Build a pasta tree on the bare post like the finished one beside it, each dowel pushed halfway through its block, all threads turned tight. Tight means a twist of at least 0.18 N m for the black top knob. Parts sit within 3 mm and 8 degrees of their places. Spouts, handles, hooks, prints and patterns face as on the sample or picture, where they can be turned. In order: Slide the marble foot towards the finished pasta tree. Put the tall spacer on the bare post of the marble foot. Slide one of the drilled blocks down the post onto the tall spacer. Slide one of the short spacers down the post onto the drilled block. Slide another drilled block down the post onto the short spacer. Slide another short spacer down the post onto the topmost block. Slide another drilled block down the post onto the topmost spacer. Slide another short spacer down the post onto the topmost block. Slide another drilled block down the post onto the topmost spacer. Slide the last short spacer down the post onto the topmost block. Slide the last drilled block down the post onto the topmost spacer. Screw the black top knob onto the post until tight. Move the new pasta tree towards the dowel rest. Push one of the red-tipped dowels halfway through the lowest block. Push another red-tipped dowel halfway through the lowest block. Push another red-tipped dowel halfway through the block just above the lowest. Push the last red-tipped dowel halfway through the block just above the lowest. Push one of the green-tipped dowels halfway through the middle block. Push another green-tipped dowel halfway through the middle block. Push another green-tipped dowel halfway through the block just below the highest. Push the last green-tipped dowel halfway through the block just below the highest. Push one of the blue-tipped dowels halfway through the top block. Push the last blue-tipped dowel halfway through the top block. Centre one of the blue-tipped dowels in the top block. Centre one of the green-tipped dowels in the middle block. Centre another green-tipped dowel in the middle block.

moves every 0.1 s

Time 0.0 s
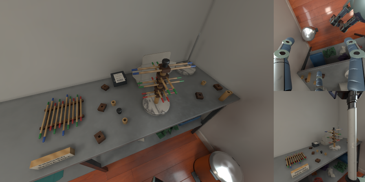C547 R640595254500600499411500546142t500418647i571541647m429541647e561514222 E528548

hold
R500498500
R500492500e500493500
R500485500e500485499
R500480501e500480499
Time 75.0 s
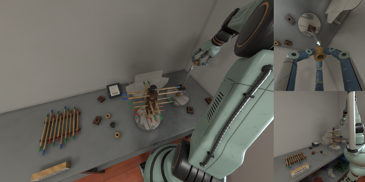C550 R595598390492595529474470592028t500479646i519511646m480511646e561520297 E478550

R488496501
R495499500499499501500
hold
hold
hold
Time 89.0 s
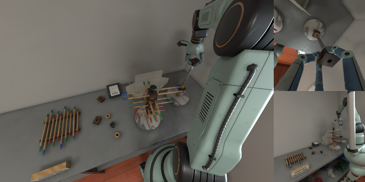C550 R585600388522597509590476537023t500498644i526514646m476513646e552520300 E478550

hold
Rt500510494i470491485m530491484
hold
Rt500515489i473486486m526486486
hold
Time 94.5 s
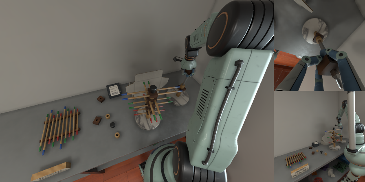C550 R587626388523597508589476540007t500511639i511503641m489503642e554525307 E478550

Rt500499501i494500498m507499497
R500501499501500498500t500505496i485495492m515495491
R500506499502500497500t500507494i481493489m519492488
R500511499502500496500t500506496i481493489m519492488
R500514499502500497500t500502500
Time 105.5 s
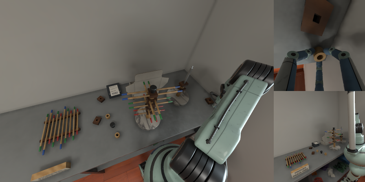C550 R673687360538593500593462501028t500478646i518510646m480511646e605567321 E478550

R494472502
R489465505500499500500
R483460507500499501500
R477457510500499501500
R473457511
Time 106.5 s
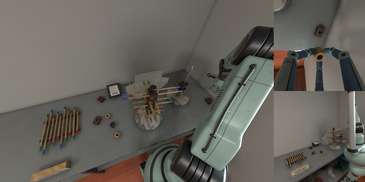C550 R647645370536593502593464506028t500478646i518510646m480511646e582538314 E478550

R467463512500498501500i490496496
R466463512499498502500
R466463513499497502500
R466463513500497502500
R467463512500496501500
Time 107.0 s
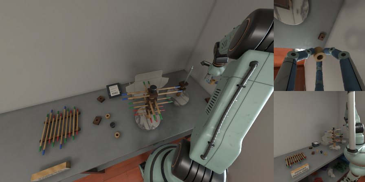C550 R629625377534594504593466511028t500478646i518510646m480511646e569528308 E478550

R466463512500496502500
R465464513500496502500
R465465514499495502500
R465467514499495502500
R463468515500495502500
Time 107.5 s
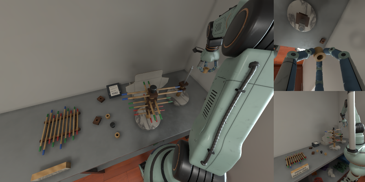C550 R610606384531595506593468519028t500478646i518510646m480511646e560523303 E478550

R462472515500495502500
R461477516500494502500
R469486513500495502500i489497496
R479492508
R489496504500499501500
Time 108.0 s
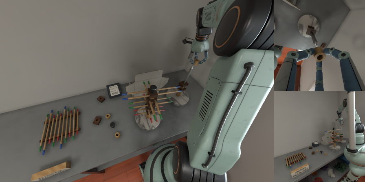C550 R593597390528596508592470526028t500478646i518511646m480511646e554522302 E478550

R495499502
hold
hold
hold
hold
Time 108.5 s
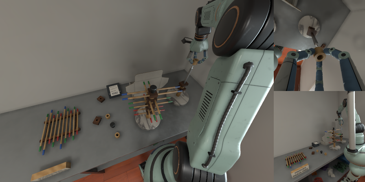C550 R592597391528596508592471526028t500478646i518511646m480511646e554522303 E478550

hold
R501504501i490494495
R501510502500500499500
R501515503
R500517502
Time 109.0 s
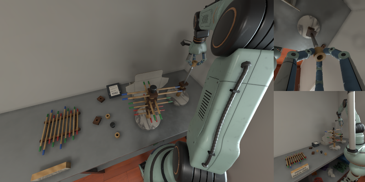C550 R593602392529595508592470526028t500478646i518510646m480511646e554523304 E478550

R500517501501500500500
R500515500
R500517499501500498500
R500520500501500496500
R499524500502500494500
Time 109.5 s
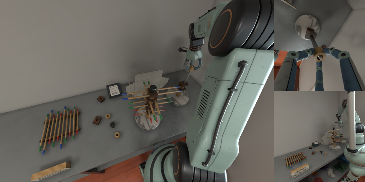C550 R593611392533594510590466526028t500478646i518510646m480511646e554524306 E478550

R499528499502500491500
R499529499503500490500
R499530500503500490500
R500533500502500493500
R501539500501500496500
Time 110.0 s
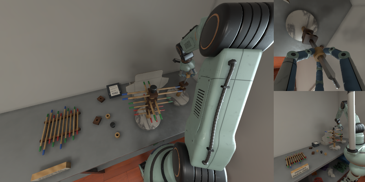C550 R593628392546588514584452524028t500478646i519510646m480512646e551526310 E478550

R501540500
R501535499
R501526499
R501517500
R501510500
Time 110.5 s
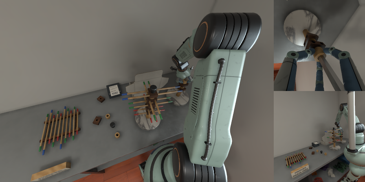C550 R592642392547587514584451524028t500478645i519510646m480512646e552531317 E478550

hold
hold
hold
R500500500500500500500
hold
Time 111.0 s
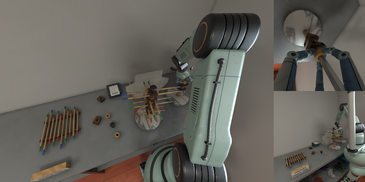C550 R592643392547587515584451524028t500479645i519510646m480513646e552532317 E478550

hold
hold
Rt500504499i493496498m506496498
R501501500t500501500i499499500m501499500
R502501500500501499500t500498500i501501500m499501500
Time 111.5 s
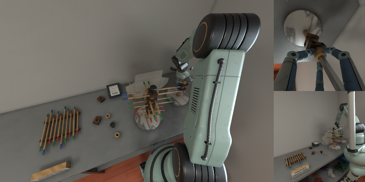C550 R592643392547587515584451524030t500479645i520511647m479514647e552532317 E478550

Rt500496500i503502500m498501500
Rt500497500i502501499
hold
Rt500498501
Rt500497501
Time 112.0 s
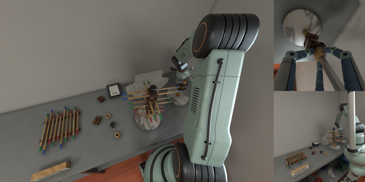C550 R593643392547587514584450524034t500477645i522512646m478514647e552532318 E478550

hold
hold
R498492500t500492502i505503501m496501500
R494483499t500490502
R485477496t500494501
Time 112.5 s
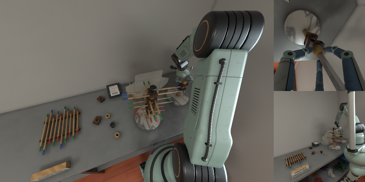C550 R591638391548587514584450524044t500469647i526514647m475515647e551530316 E478550

R478475491499499500500t500495500i505504500m495503500
R477475483497496501500t500493500i508505500m492504500
R482476474495492502500
R495479466493488503500
R509484462492485504500
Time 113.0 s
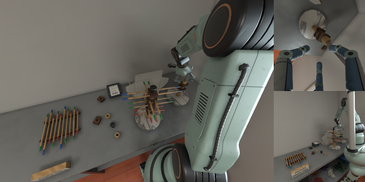C550 R583626378543589514580455539061t500461647i534519647m467519647e547521301 E478550

R524493464492484504500
R534502469492484504500
R540511476492484504500
R544518481493483504500
R545523485493483503500
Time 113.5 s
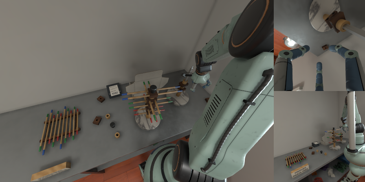C550 R603630364531594513567469568062t500461647i534519647m466519647e554517293 E478550

R545526488494483503500
R543528492494483503500
R543529494495483503500
R542530496495482503500
R542531498495482503500
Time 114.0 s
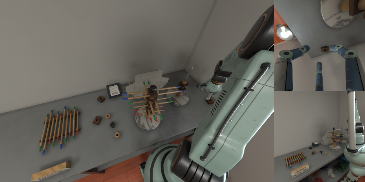C550 R626646360520597511543481588062t500461647i534519647m466519647e571525302 E478550

R541531500496482504500
R541531502497482504500
R540531504497482503500
R539532507497482503500
R537533510498482504500
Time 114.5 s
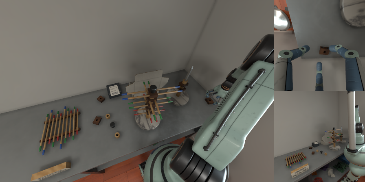C550 R647664363509599509513490599062t500461647i534519647m466519647e591542312 E478550

R535534512498482504500
R534535514499482503500
R531535515500483503500
R523528513500487503500
R514519509500492502500
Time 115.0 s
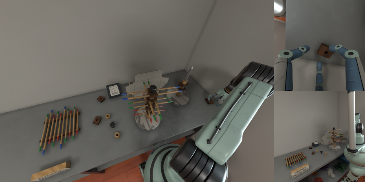C550 R662681370498600508485492598062t500461647i534519647m466519647e607568318 E478550

R507509505500496500500
R504504503500498499500
hold
hold
hold
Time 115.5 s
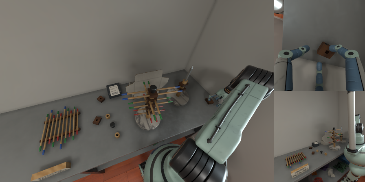C550 R664683371498600508482492598062t500461647i534519647m466519647e609572319 E478550

hold
hold
R498505499
R496510498501500500500
R497513499
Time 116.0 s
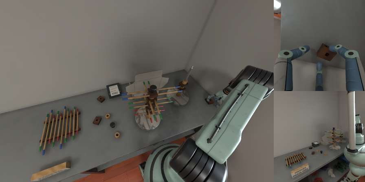C550 R663685371499600509482491598062t500461647i534519647m466519647e609572319 E478550

R498514499
R499514500
R500512500
R500507500
hold
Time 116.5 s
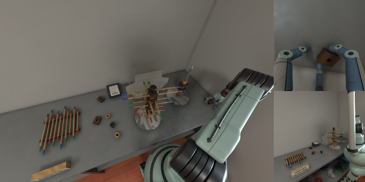C550 R662691370498600509482491598062t500461647i534519647m466519647e610576320 E478550

hold
Rt500505500i495498500m505497500
hold
Rt500505500i495497500
Rt500505500i496497500m505497500
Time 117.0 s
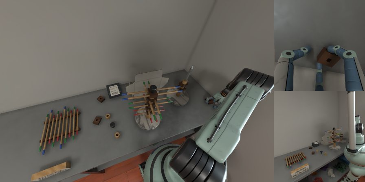C550 R662691370499600509482491598051t500467647i529517647m471517647e610576320 E478550

Rt500505500i496497500m505497500
Rt500505500i499500500m501500500
Rt500505500
Rt500505500
Rt500505500
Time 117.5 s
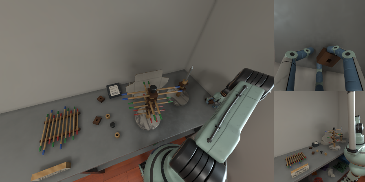C550 R662691370499600509482491598043t500475647i528516647m472516647e610576320 E478550

Rt500505500
Rt500505500
Rt500505500
Rt500505500
Rt500505500
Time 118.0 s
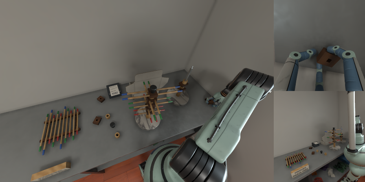C550 R662691370499600509482491598038t500483647i528516647m472516647e610576320 E478550

Rt500505500
Rt500505500
Rt500505500
Rt500505500
Rt500505500
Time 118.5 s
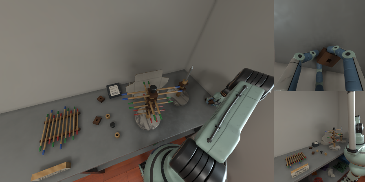C550 R662691370499600509482491598033t500490647i528516647m472516647e610576320 E478550

Rt500505500
Rt500502499i497498499m504498499
Rt500508495i487492495m513493495
Rt500502500i495497500m505497500
Rt500501500i497499499m503499499
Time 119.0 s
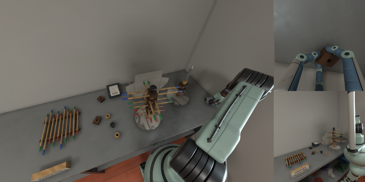C550 R662691370499600509482491598026t500495646i526514647m475514647e610576320 E478550

Rt500508496i486494495m514493495
Rt500516489i477488488m523488488
Rt500518487i473486485m527486485
Rt500516489
Rt500514490m528487485
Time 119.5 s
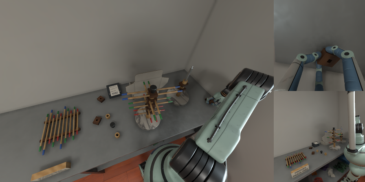C550 R662691370499600509482491598023t500498644i526513646m475513646e610576320 E478550

Rt500514491
Ri472487486
hold
hold
R500491500
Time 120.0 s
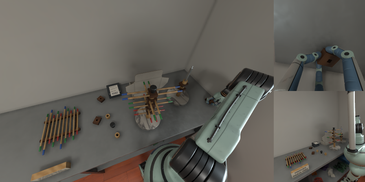C550 R662691370498600509482491598023t500498644i526513646m475513646e610576320 E478550

R499481501
R495471502500499501500t500513491i472488485m529488485
R490464503501499501500
R486457505501498501500
R482452506501498501500t500513492i472489486m529489485
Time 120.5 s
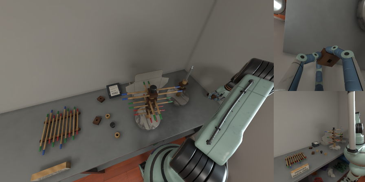C550 R658672372497599510480489597023t500498643i526513646m475513646e605564318 E478550

R478452508502497501500
R476453508502497501500
R476454507502497501500
R475455508502497501500t500512492i471490485m529490485
R474455508502497501500
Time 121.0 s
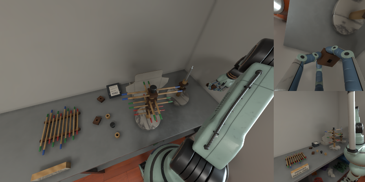C550 R644646377496599514475485596023t500498644i526513646m475513646e594546314 E478550

R473455508502497501500
R473455508502497502500
R473455508502497502500
R472455508502496501500t500511493
R471456508502496501500
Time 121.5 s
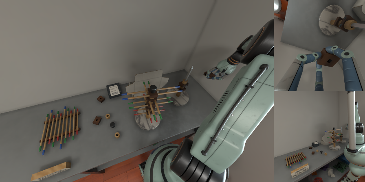C550 R629622381494598518469481593023t500498644i526513646m475513646e581533307 E478550

R471457509502497501500
R469459509502498501500
R466462509501498501500
R462465509501498501500t500510494i470491485m530490484
R458473508502498501500
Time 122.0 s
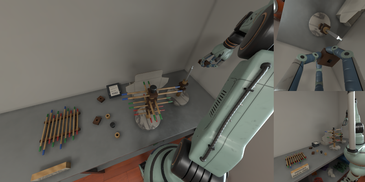C550 R611601386492598521466478591023t500498644i525513646m475513646e570524302 E478550

R456483506502497501500
R464492504t500515490i474486486m526486486
R475498502501499501500
R487501501
R494501500
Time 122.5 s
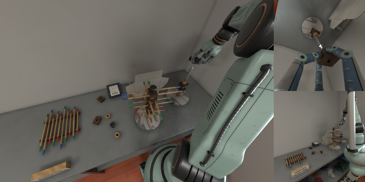C550 R596598387491597522463476590023t500498644i526513646m475513646e562520298 E478550

hold
hold
hold
hold
hold
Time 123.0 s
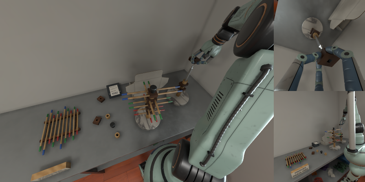C550 R596598387490597522464476590023t500498644i526513646m475513646e562520298 E478550

R500501500
R501503499500499500500
R501505498
R501505498
R500505497500500499500
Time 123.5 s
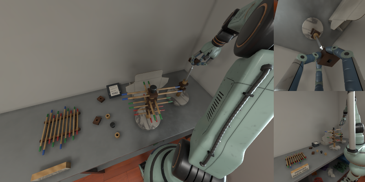C550 R596600386490597522463476590023t500498644i526513646m475513646e562520298 E478550

R500505497
R500505498
R501505499
R501506499
R500506499
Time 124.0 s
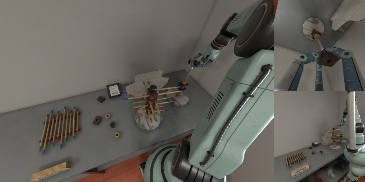C550 R596603385491597522463476590023t500498644i526513646m475513646e562520297 E478550

R500505499
R500505499
R501506499
R501506499
R500505499501499500500
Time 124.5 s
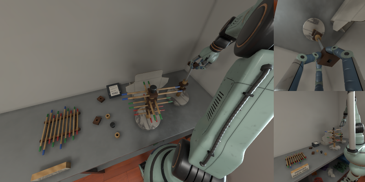C550 R597606385491597522462476589023t500498644i526513646m475513646e562520298 E478550

R500505499
R500505499500500499500
R500506499
R500506499
R500506500
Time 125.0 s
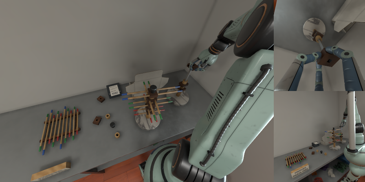C550 R597609384491597523462476589023t500498644i526513646m475513646e562520298 E478550

R500505500
R500505500
R501505500
hold
hold
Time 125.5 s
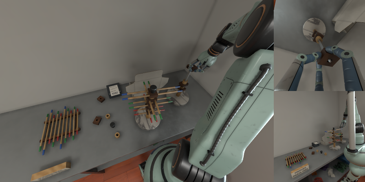C550 R597611384491597523462476589023t500498644i526512646m475513646e563521298 E478550

hold
R500504500
R500511500
R501518501501500500500
R501522501
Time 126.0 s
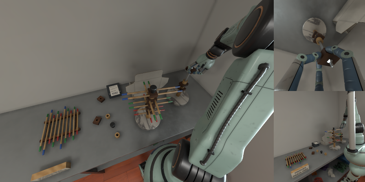C550 R597617384491597523462475589023t500498644i526512646m476513646e563522300 E478550

R501524500501501501500
R501526500
R501527500
R500531500
R500531500
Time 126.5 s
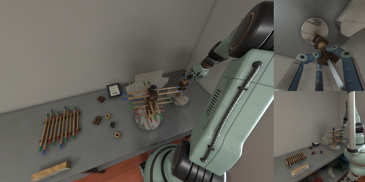C550 R596632384490597524462474589023t500499644i526512646m475513646e566525304 E478550

R501525500
R501517500
R501512500
R501508500
hold
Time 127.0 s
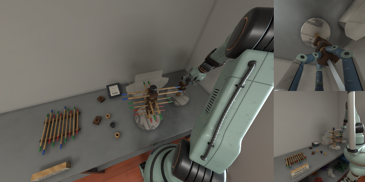C550 R597639384490597524462474589023t500499643i526512646m476514646e568528308 E478550

hold
R500500500
hold
hold
hold
